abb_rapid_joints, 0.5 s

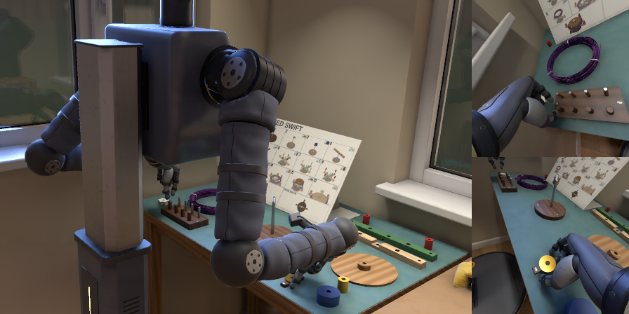R joints -25 19 4 111 60 -72 -39, 281 -181 17, -28 30 -91, 74 67 0, 34, tips 15 13 124, 15 81 125, 6 44 74, -10 40 66, -22 39 60. L joints -44 12 16 135 2 -59 30, 268 356 73, 0 0 -100, -88 -47 0, 10, tips 15 -29 124, 15 -64 126, 6 -44 75, -10 -40 67, -21 -39 60. Torso joints 777. Base. Camera -588 -953 658, 63 73 -28, 76 -64 4
T_ROB_R: MoveAbsJ [-24.6,18.5,3.8,111.2,60.1,-72.4,-38.9], vmax, fine, tool0;
T_ROB_R: g_MoveTo 34.2;
T_ROB_R: Set_thumb [15.4,13.1,124.4];
T_ROB_R: Set_index [15.2,80.7,125.4];
T_ROB_R: Set_middle [6.3,43.8,74.3];
T_ROB_R: Set_ring [-9.9,39.8,66.0];
T_ROB_R: Set_little [-21.7,39.0,59.7];
T_ROB_L: MoveAbsJ [-44.3,11.8,16.0,134.6,1.9,-59.5,29.9], vmax, fine, tool0;
T_ROB_L: g_MoveTo 9.6;
T_ROB_L: Set_thumb [15.1,-29.0,124.1];
T_ROB_L: Set_index [15.5,-63.6,125.8];
T_ROB_L: Set_middle [6.1,-43.7,74.8];
T_ROB_L: Set_ring [-10.0,-40.3,66.6];
T_ROB_L: Set_little [-21.2,-39.5,59.8];
Set_torso [777.4];
Set_base [0.0,0.0,0.0];

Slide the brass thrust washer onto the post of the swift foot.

T_ROB_R: MoveAbsJ [-24.6,18.5,3.8,111.2,60.1,-72.3,-38.9], vmax, fine, tool0;
T_ROB_R: g_MoveTo 24.0;
T_ROB_R: Set_thumb [15.4,20.6,124.4];
T_ROB_R: Set_index [15.2,73.8,125.4];
T_ROB_R: Set_middle [6.5,43.8,74.8];
T_ROB_R: Set_ring [-10.0,40.0,65.4];
T_ROB_R: Set_little [-21.5,38.9,59.7];
T_ROB_L: g_MoveTo 9.7;
T_ROB_L: Set_thumb [14.4,-29.2,124.1];
T_ROB_L: Set_index [15.3,-64.2,125.9];
T_ROB_L: Set_middle [6.0,-43.6,74.9];
T_ROB_L: Set_ring [-10.8,-40.3,66.2];
T_ROB_L: Set_little [-20.9,-39.5,59.9];
